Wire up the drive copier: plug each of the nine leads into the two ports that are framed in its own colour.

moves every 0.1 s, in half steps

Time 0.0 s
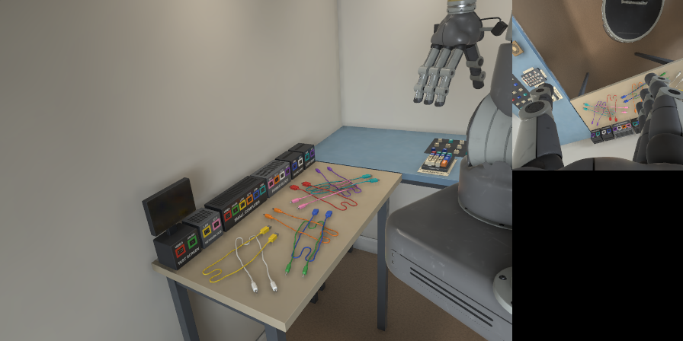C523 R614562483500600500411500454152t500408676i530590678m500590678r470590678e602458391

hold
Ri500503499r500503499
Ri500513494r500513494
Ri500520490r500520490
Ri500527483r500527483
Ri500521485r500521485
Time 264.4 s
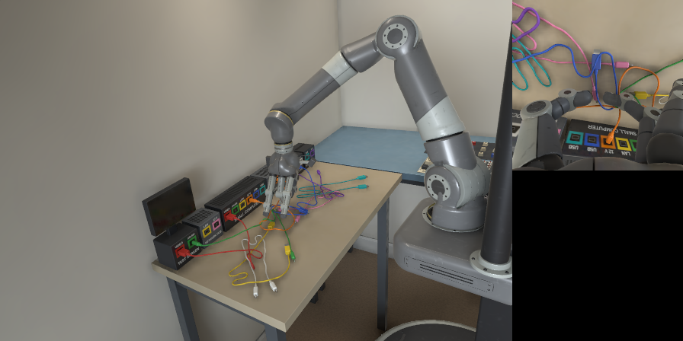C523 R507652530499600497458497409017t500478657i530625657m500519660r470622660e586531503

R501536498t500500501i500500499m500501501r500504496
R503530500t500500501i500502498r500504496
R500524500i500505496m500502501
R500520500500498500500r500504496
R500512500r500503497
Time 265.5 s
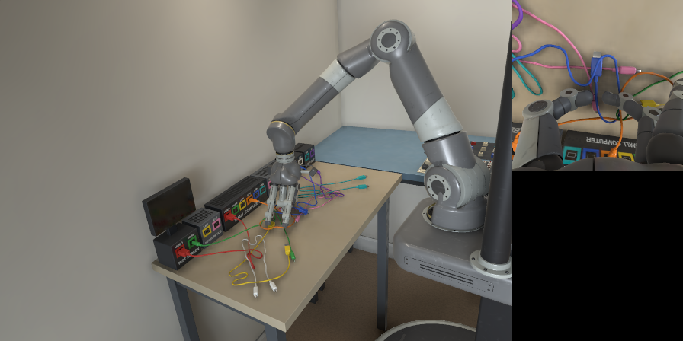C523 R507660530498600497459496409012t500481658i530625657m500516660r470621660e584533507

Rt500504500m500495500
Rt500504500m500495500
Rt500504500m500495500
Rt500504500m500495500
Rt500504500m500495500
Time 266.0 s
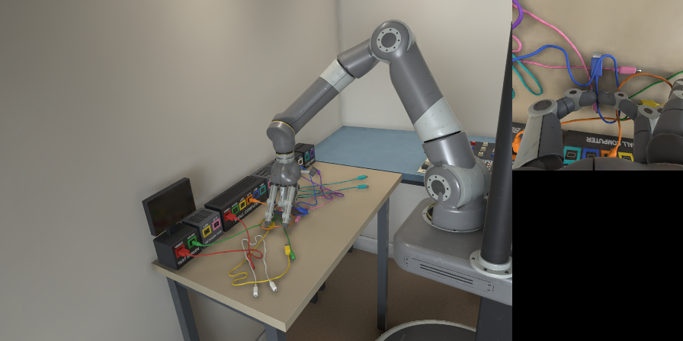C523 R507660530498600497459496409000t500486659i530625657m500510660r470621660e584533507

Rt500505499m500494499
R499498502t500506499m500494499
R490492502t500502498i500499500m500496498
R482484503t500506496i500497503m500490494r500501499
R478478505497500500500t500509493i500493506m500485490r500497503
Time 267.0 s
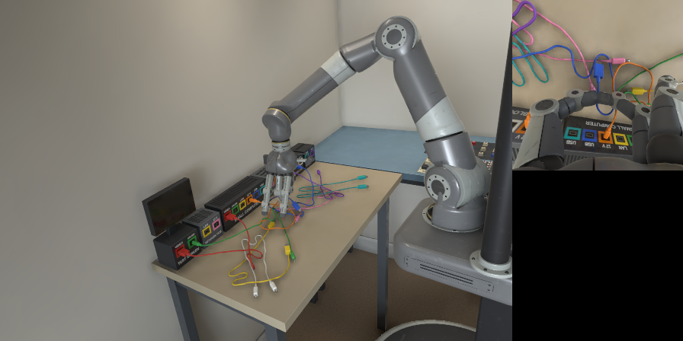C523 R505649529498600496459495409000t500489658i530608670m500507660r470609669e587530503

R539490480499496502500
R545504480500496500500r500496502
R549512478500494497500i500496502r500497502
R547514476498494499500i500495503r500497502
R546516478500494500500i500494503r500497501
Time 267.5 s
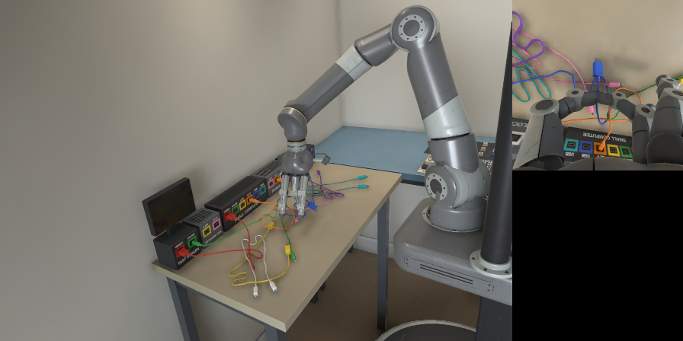C523 R517650523498600495463495407000t500489658i530605672m500507660r470604673e594525494

R545516480500494500500i500495503r500499500
R536520480498494499500i500496502r500499500
R527524489i500496502r500497501
R519524492i500498501r500496502
R513522493500498500500i500498501r500496502
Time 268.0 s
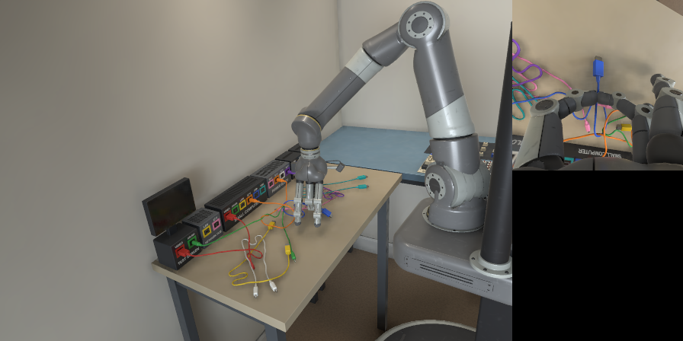C523 R527656519498600495467495406000t500489658i530599675m500507660r470599675e597524490

R509522495r500496502
R511522496
R510522498i500499500
R509520495500498500500
Ri500498500r500499500
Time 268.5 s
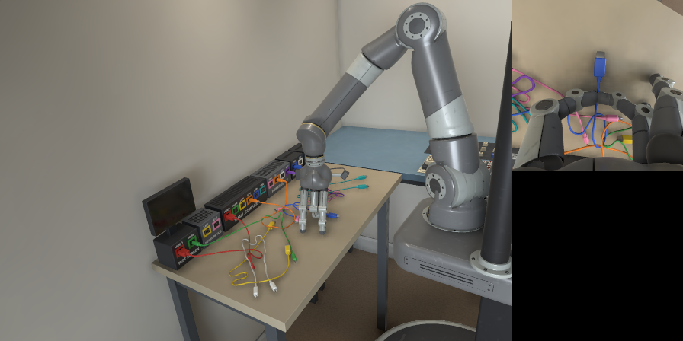C523 R529661518498600495468494405000t500489658i530597675m500507660r470596676e596524492

Ri500497501
R501504498
hold
hold
R510504498
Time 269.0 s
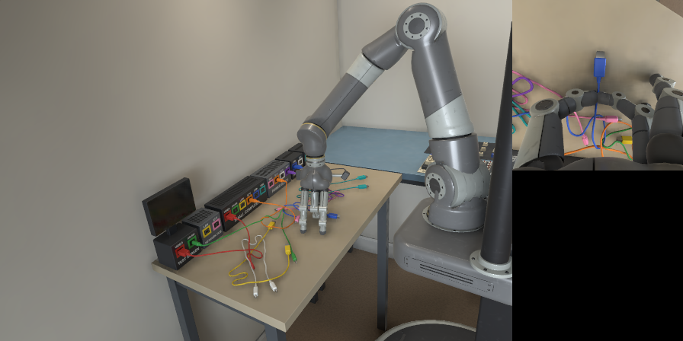C523 R529662518497600494468493405000t500489658i530597675m500507660r470596676e596525493

R518506494
R520506491
R519506492
hold
R507506498
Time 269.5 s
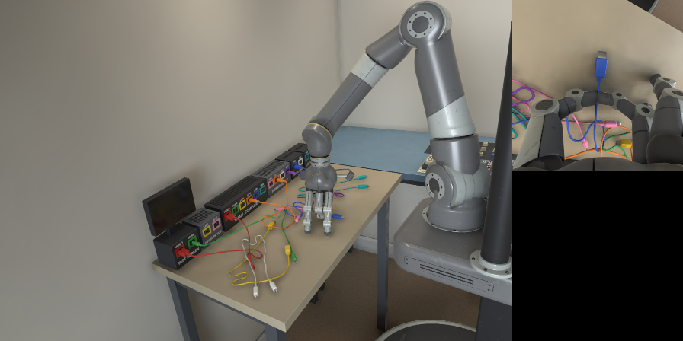C523 R533662517497600493468493406000t500489658i530597675m500507660r470597675e598524490

hold
hold
Rt500507495i500500501m500488492r500501500
Rt500499497i500506497m500499496r500509495
Rt500489501i500515491m500512499r500515492
R503502497t500486501i500514491m500517501r500515491
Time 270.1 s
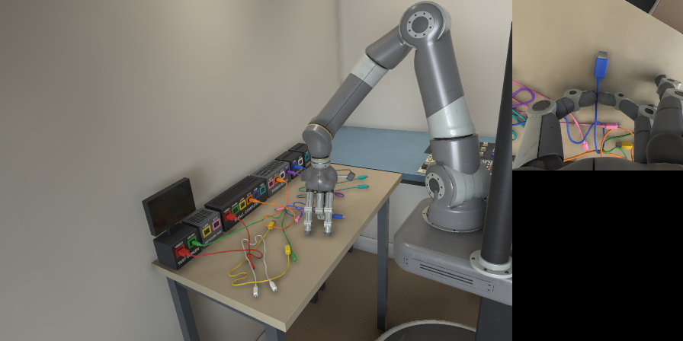C523 R533663516498600494468493405006t500484658i530608669m500513659r470609669e598524490

R501500498504500498500t500486500i500522484m500516501r500516488
R500496500t500492500i500515488m500508501r500513490
R500486500t500497500i500509493r500510492
R500474500
R500468500500504500500r500501499
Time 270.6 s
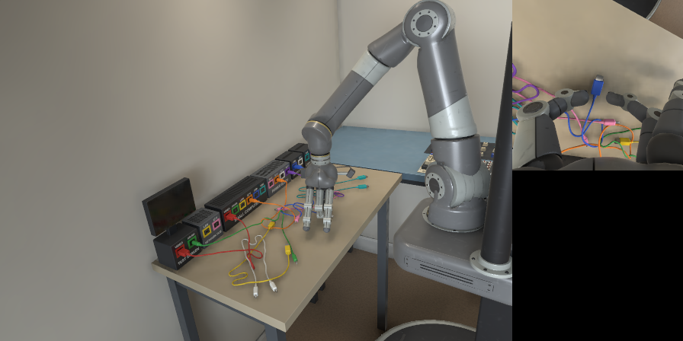C523 R533659516498600495468495405027t500474658i530625656m500524660r470625657e598523487

R500470500500510500500m500499500
R502480501500520500500
R503492500500530500500
R503498500500536500500r500502498
R501500498500538500500
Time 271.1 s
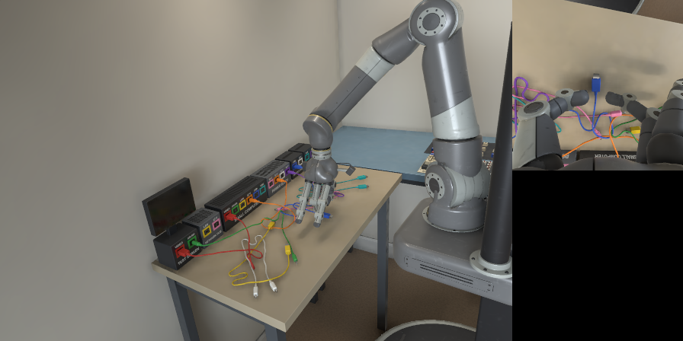C523 R534655516497600496444495417026t500474658i530625657m500523660r470623659e600521481

R501500498501536498500
R503500500501534498500
R503500500500536500500
R503500500500536500500
R503500500500536500500
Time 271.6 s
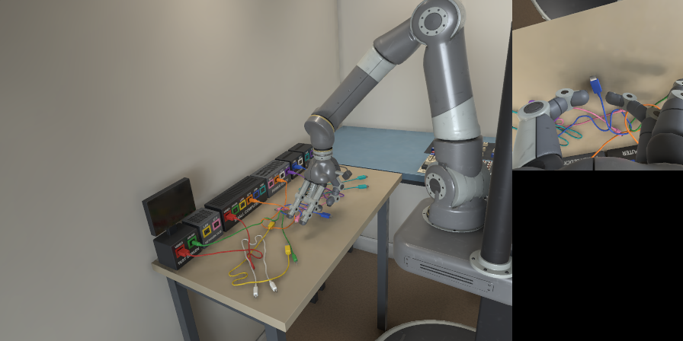C523 R534655516497600498419496441026t500474658i530625657m500523660r470623659e600521479

R503500500500536500500
R503500500500536500500
R501500498501536498500
R501500498501536498500
R503500500500534500500
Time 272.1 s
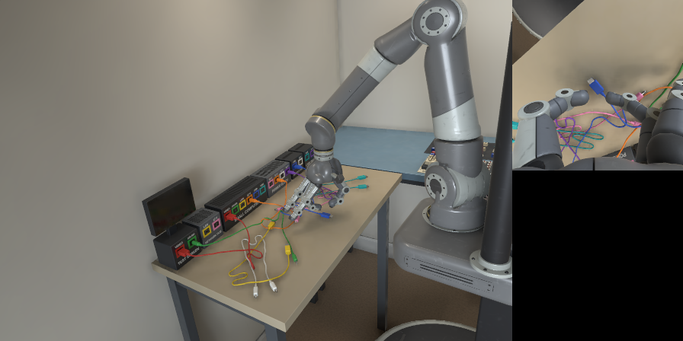C523 R535655516497600499404497473026t500474658i530625657m500523660r470623659e600520477

R503500500500534500500
R503500500500536500500
R503500500500536500500
R503498500498536499500
R501498498498536499500
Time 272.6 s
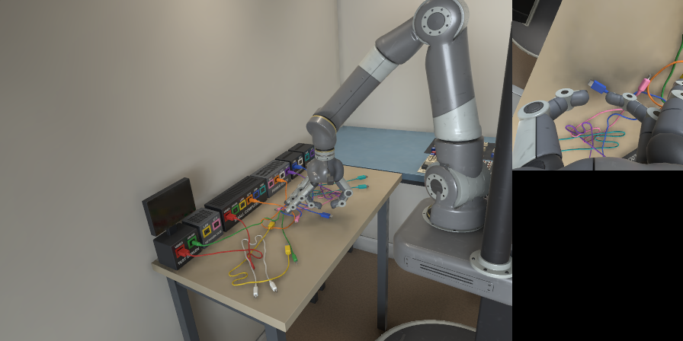C523 R536655516497600500400497509026t500474658i530625657m500523660r470623659e600520476

R501500498500536500500
R503500500501536498500
R503500500501536498500
R503500500500534500500
R503500500500534500500
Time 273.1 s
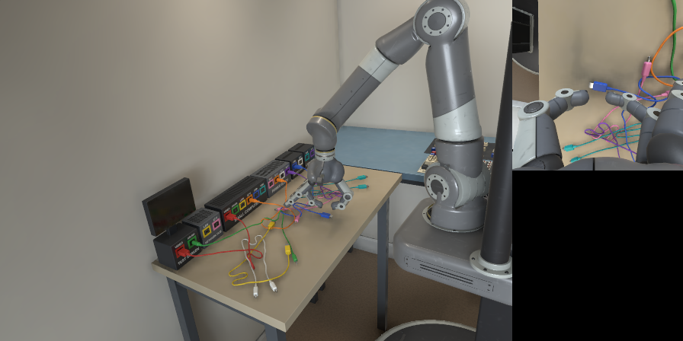C523 R536655516498600501410498543026t500474658i530625657m500523660r470623659e600520475

R503500500500536500500
R503500500498536499500
R503500500498536499500
R501500498500536500500
R501500498500536500500
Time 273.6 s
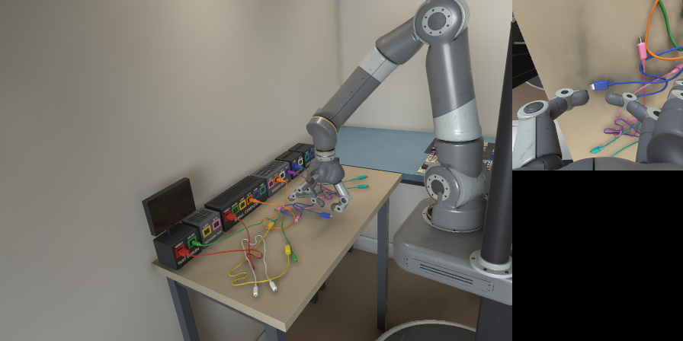C523 R537655515499600501430498572026t500474658i530625657m500523660r470623659e600520475

R503498500500536500500
R503498500500536500500
R503500500500534500500
R503500500500534500500
R503500500498536499500
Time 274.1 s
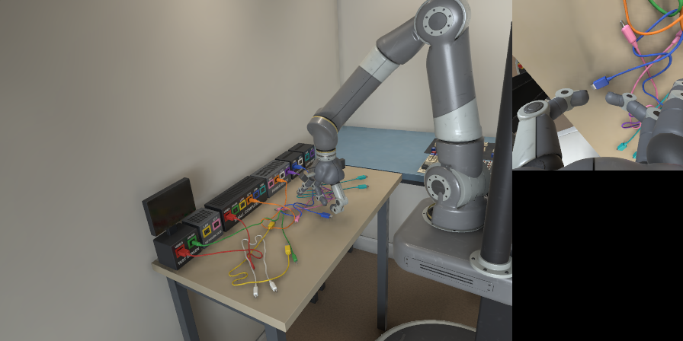C523 R538655515500600501459499591026t500474658i530625657m500523660r470623659e600520474

R501500498498536499500
R503500500500536500500
R503500500500536500500
R503500500499536502500
R503500500499536502500
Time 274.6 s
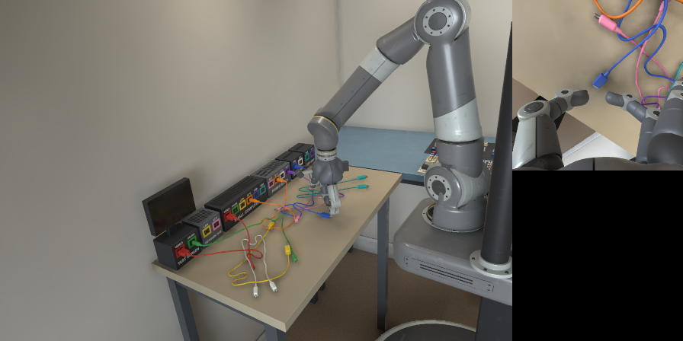C523 R539655515500600500494500600026t500474658i530625657m500523660r470623659e600520474

R503498500500534500500
R501500498500530500500
R501500498500524500500
R503500500500514500500
hold
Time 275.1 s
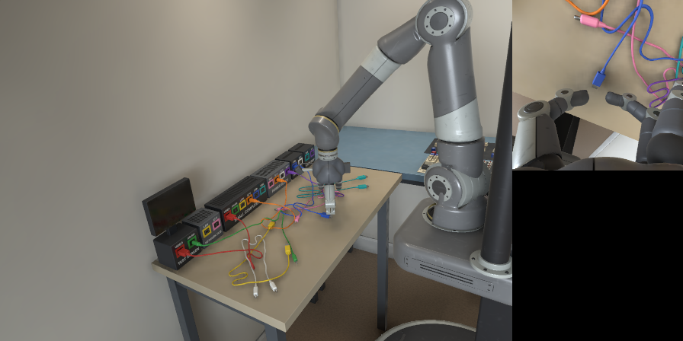C523 R539655515500600500517500599026t500474658i530625657m500523660r470623659e601520473

hold
hold
hold
R486510504500510500500
R474520510501518498500
R472526513501520498500e480510548
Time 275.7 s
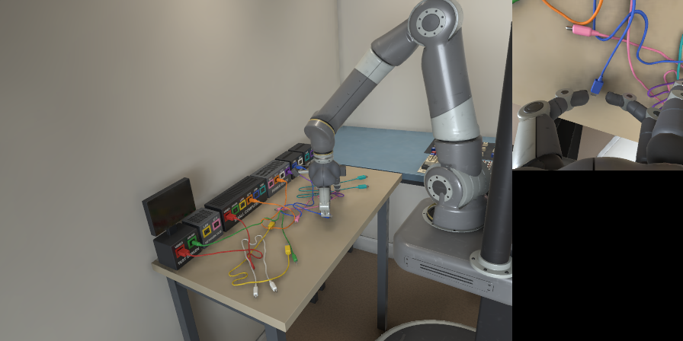C523 R535658516501600501525499597026t500474658i530625657m500523660r470623659e598521478

R477528510503518500500
R488528506502512501500
R494524501
R500514500
hold
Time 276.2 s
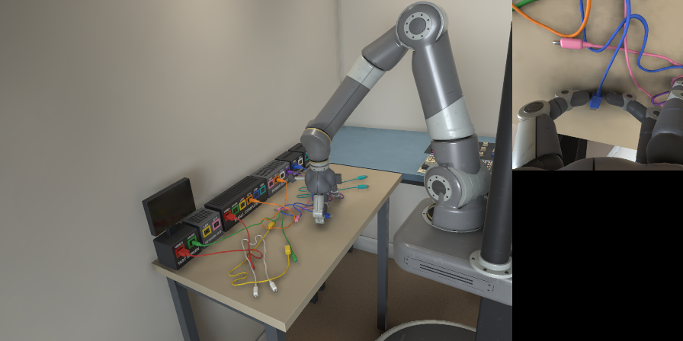C523 R533663517500600501532499595026t500474658i530625657m500523660r470623659e594523486

Rr500503497
hold
Rt500501500
hold
Rt500504500m500496500r500502498
Rt500505500m500495500
Rm500495500
Rt500503500m500495500
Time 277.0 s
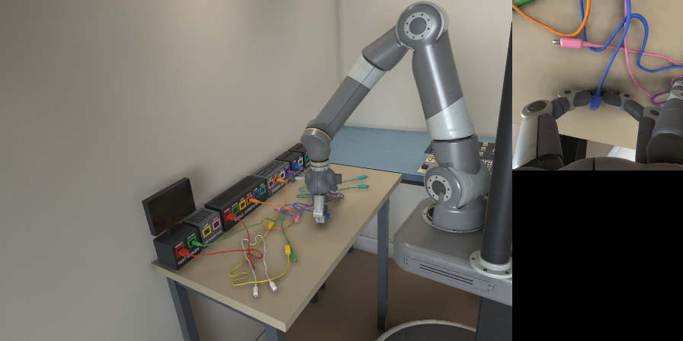C523 R533663517500600501532499595017t500478658i530625657m500518660r470622659e594523486

Rt500503500m500495500
Rt500499500m500499499
R500498500t500507496i500498502m500487493r500500499
R500486500t500515492i500494505m500476485r500497503
R499470502500498500500t500520488i500491508m500469479r500494505
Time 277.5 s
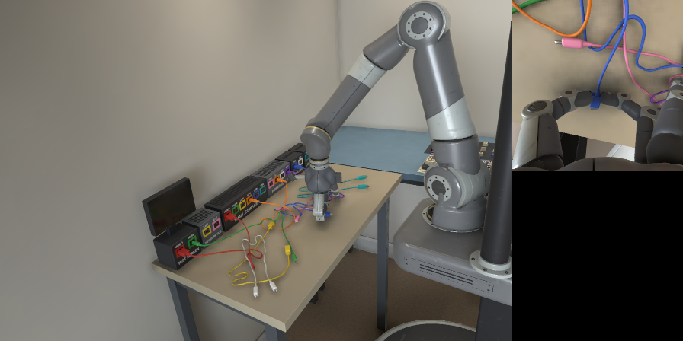C523 R533661518500600501532499595011t500480657i530621660m500514659r470619662e595523484

R493456502500488500500i500492506r500493505
R488450506500474500500t500519489i500492506r500492506
R478452511500458500500i500492506r500492505
R472458513498444499500i500492505r500492505
R465458515498436499500i500492505
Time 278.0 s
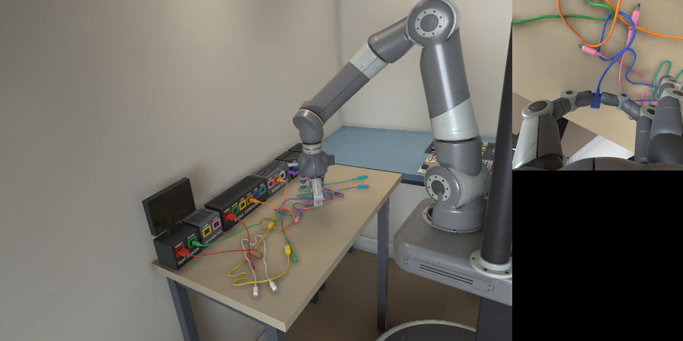C523 R527648520500600501495499600010t500481657i530608670m500514659r470607671e597521480

R463456517498430499500r500493504
R463456517498428499500i500494504
R463460517498428499500
R463470517500426500500r500496502
R465484515501422498500i500500499e488510537
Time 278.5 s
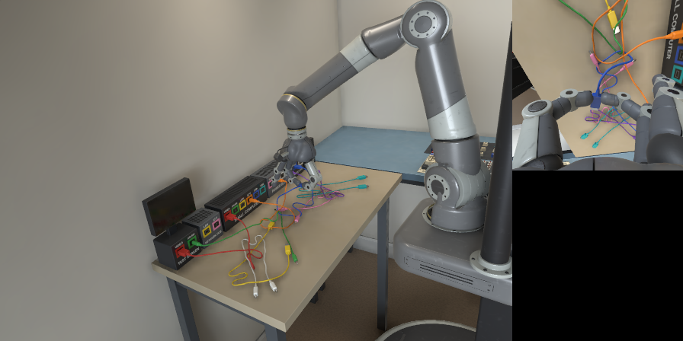C523 R517638524500600501431499572010t500481657i530601674m500514659r470600674e596522484

R464500512503420497500e486514546
R465512515504418498500i500500499r500498501
R464518512506414499500i500496502r500498501
R464520512506412499500i500494503
R464520512504414501500
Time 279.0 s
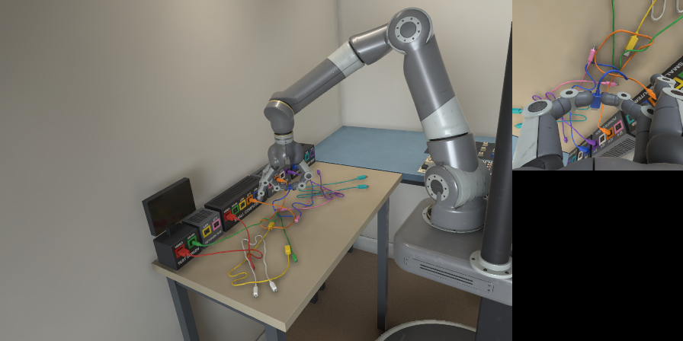C523 R507642528500600505400500497010t500481657i530597675m500514659r470597676e591527496

R464518512504414501500
R464518512505412504500
R466518514505414504500e498520544
R470518512505424504500
R471516510502434504500
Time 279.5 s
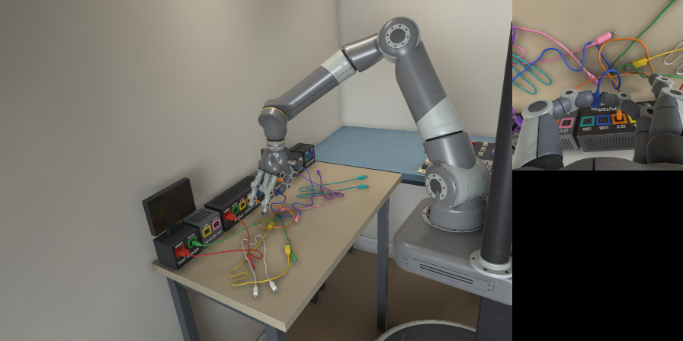C523 R497647532493600505432499426010t500481657i530596676m500514659r470597676e588532508

R466520516502448504500
R461524525502464501500
R464522522502480501500
R475516516
R488508508
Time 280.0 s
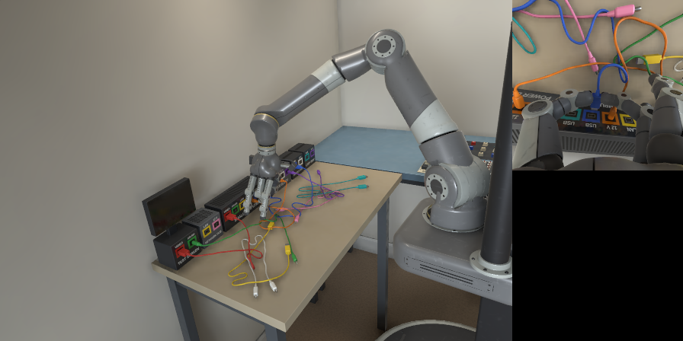C523 R489652537491599504452499412010t500481657i530596676m500514659r470597676e583540517

hold
hold
hold
Rt500519489i500510495m500470480r500510494
Ri500519489r500519488
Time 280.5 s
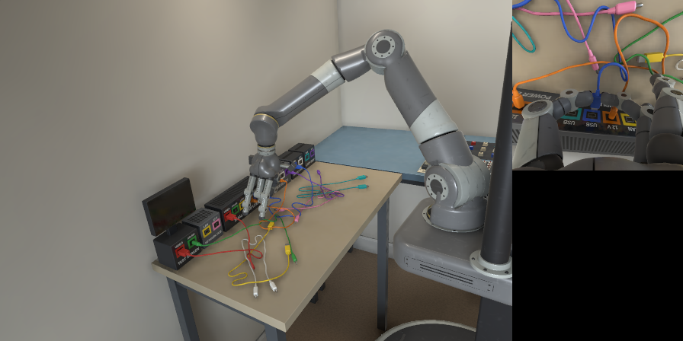C523 R489652537490599504451499413010t500481657i530601674m500514659r470602673e583540517

Ri500519488r500519488
Ri500518487r500518487
Ri500515488r500513489
Rr500508493
hold
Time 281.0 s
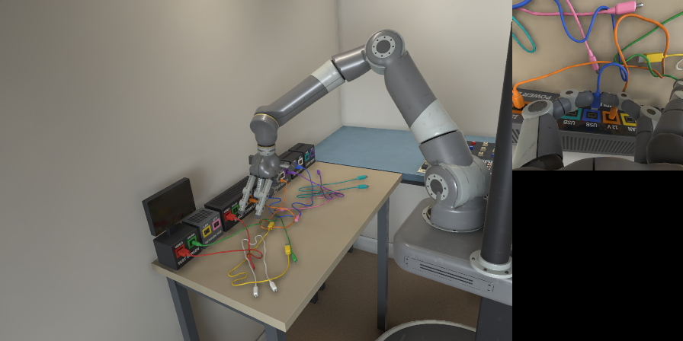C523 R489652537490599504451499413010t500481657i530626656m500514659r470626656e583540517

hold
hold
R494502508504500498500
R486502514508502499500
R484500513507502501500
R487498513506500499500
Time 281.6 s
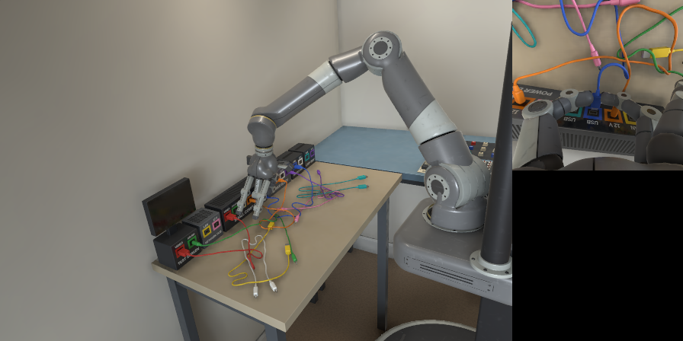C523 R487652539491599508451503413010t500481657i530626655m500514659r470626655e581541517

R487500513
R488504508
R494502508
R494502508502502501500
hold
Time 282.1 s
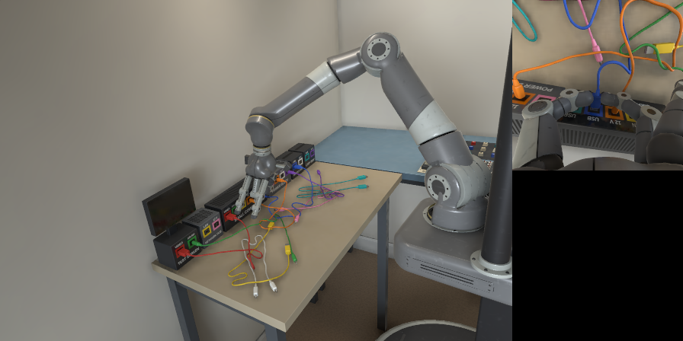C523 R485652540491599509452503412010t500481657i530626655m500514659r470626655e579541517

hold
hold
R500502503
R507502498
hold
R504502498
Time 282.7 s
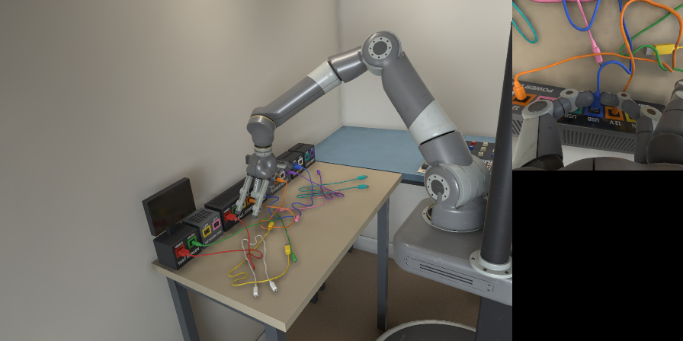C523 R486652540490599510451504413010t500481657i530626655m500514659r470626655e580541516

hold
hold
R502502501498500493500
R499502502496498489500
R497502503
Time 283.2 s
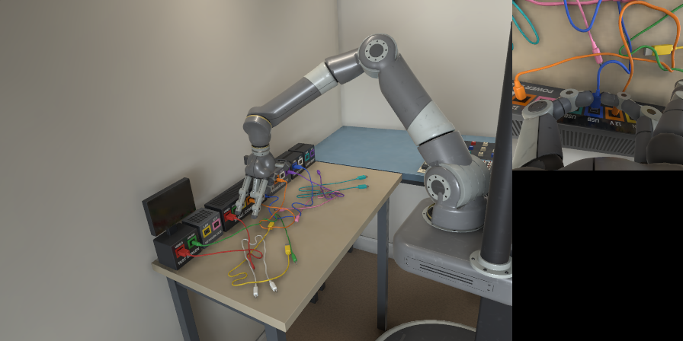C523 R486652540495600507452504413010t500481657i530626655m500514659r470626655e578542517

R496500505500498497500
R493500505
R492502507
hold
hold
R493502505500502500500
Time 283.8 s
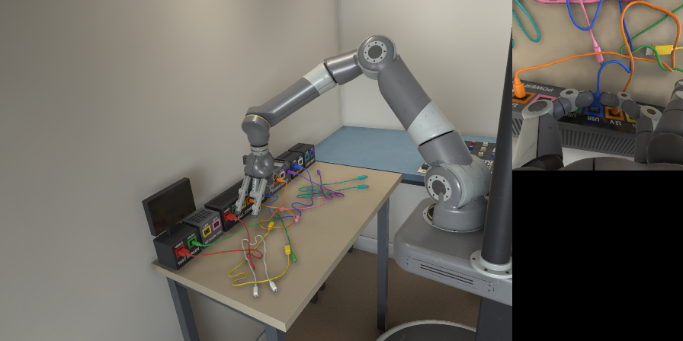C523 R486652540495600507453504412010t500481657i530626655m500514659r470626655e577543518

hold
hold
R493500505
hold
R492498507
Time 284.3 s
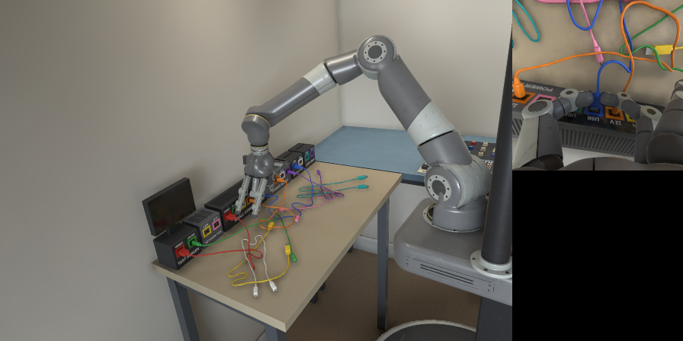C523 R485652540495600507453504412010t500481657i530626655m500514659r470626655e577543518

hold
R492496507
Rm500475485
hold
hold
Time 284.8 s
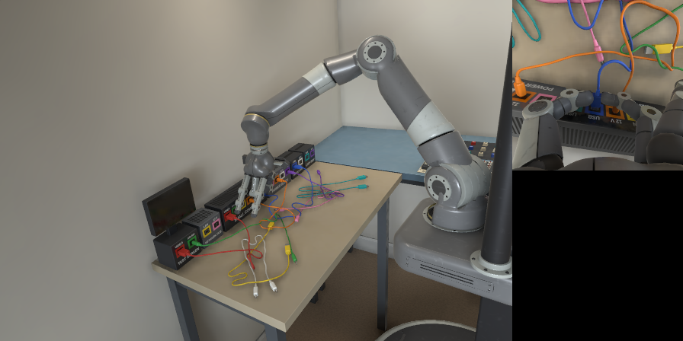C523 R485652540496600506453504412010t500481657i530626655m500515659r470626655e577543518

hold
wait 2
R496498502t500494501i500498501m500509501r500498501
R500500500t500493501m500510501
R501500498t500492501i500499501m500511500
Rt500494501m500508501
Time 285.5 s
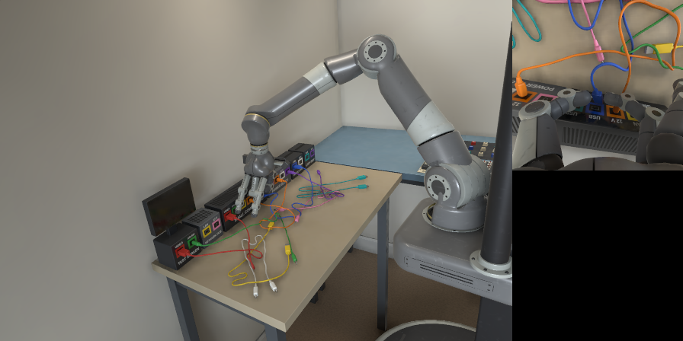C523 R486651540495600507452504412023t500476658i530624657m500522659r470624657e577543518

R501504496494502501500t500499500m500506501r500500501
R505506494487502503500t500501500
R507506495482504503500t500502500m500502501r500500501
R507504495482504503500
R506504492483504505500m500499501
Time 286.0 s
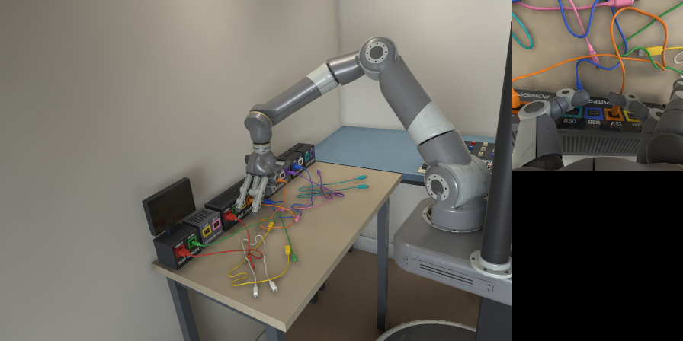C523 R487652539493600495450493414028t500475658i530625657m500526660r470624658e580545522

R506504492483502505500m500498501r500501499
R506504492483502505500m500497501r500502498
R505504494485502503500m500497500
R504502498490502502500
hold
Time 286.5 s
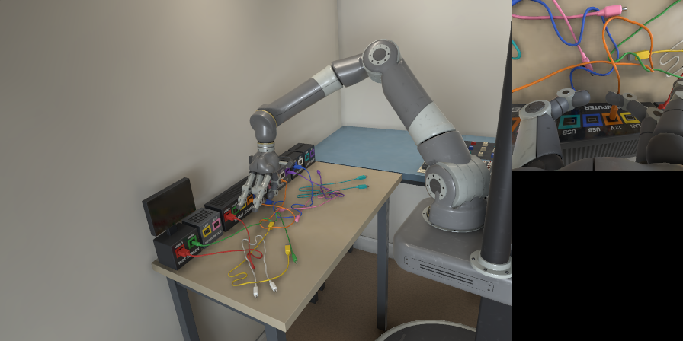C523 R488653537489598482449479417024t500476658i530625657m500523661r470623659e584548527

R500500500m500499499
hold
Rt500503500m500495500r500502498
Rt500504500m500495500
Rt500504500m500495500
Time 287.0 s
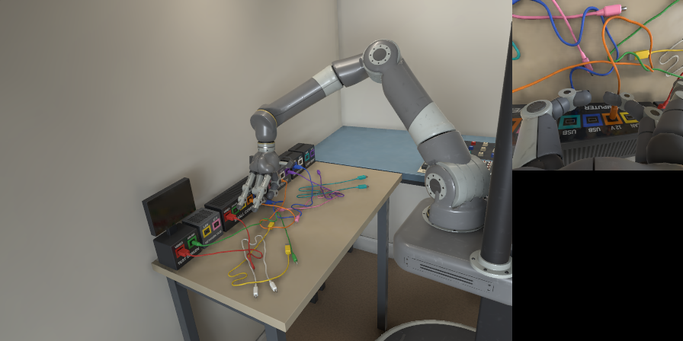C523 R488654537489598482449479417017t500478658i530625657m500519660r470622659e584548527

Rt500504500m500495500
Rt500503500m500495500
Rt500504500m500495500
Rt500504500m500495500
Rt500504500m500495500
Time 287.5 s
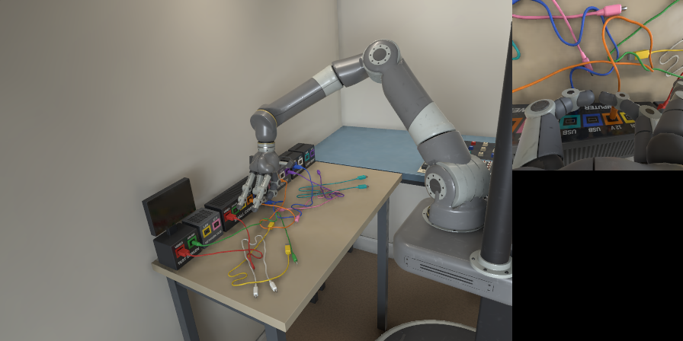C523 R488654537489598482449479417005t500483658i530625657m500511660r470622660e584548527

Rt500505500m500495500
Rt500505500m500496500
Rt500505499
Rt500502499m500499499
Rt500502498i500497503m500496498r500501499
Ri500493506r500498501
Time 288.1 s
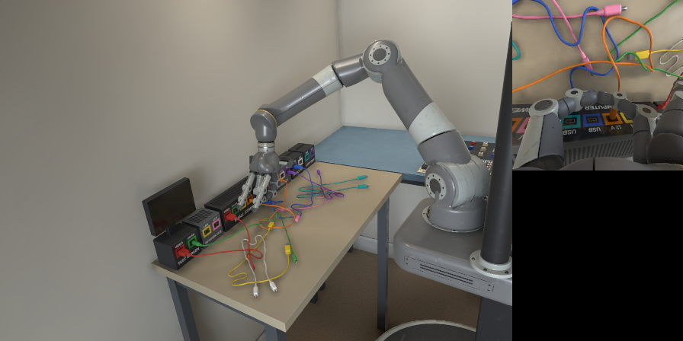C523 R488653537489598482449479417000t500488658i530624657m500508660r470622660e584548527

Ri500493506r500497502
Rr500498501
Ri500495503r500501499
Ri500496503
Ri500495503r500504497
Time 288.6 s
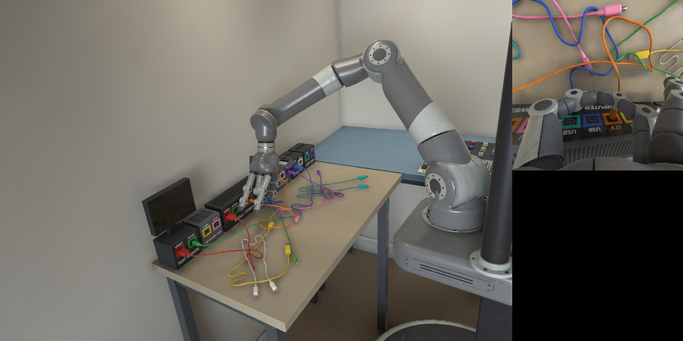C523 R488653537489598482449479417000t500488658i530615665m500507660r470613667e584548527

Ri500496503r500504497
hold
Rt500501499
R497498503
R496498505e499508507
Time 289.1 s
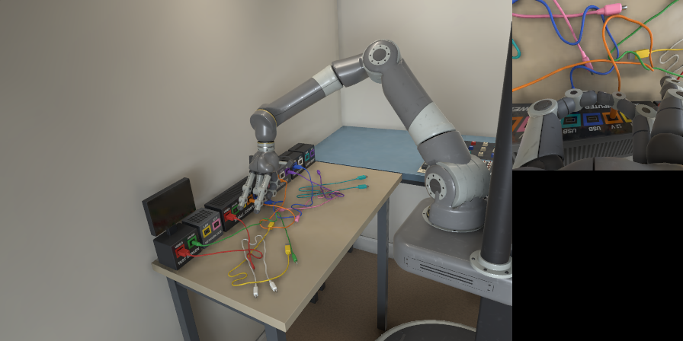C523 R488653537489598482449479417000t500487658i530611668m500507660r470615665e584548527

R495500506r500501499
R493500505t500501499
R492500504
R493500505
R497500503m500498499
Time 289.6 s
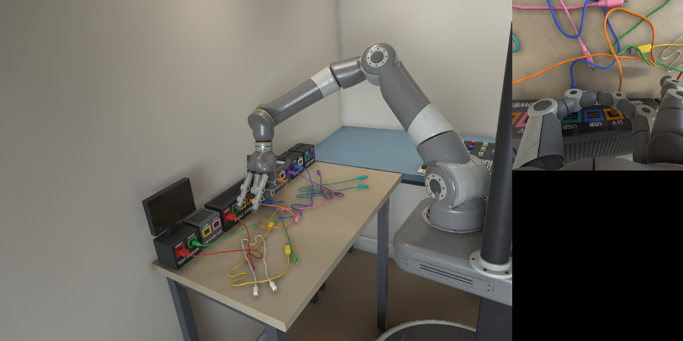C523 R486653539489598482449479417000t500487658i530611668m500507660r470613667e583550529

R498500499
R498498499
R499498502
R500500503
R500502503
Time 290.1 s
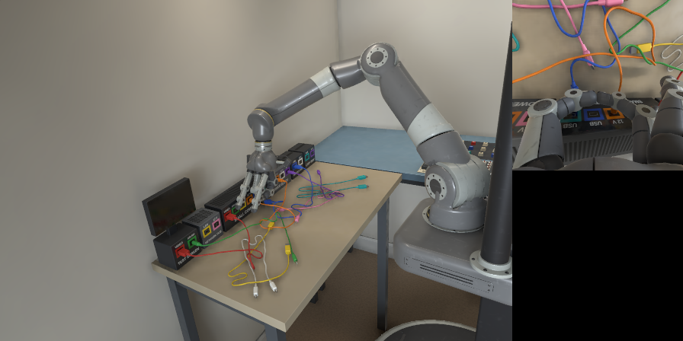C523 R486653539489598482449479417000t500487658i530611668m500507660r470613667e583550529

R500502503t500501499
R500504500
R497500497
hold
R497496500
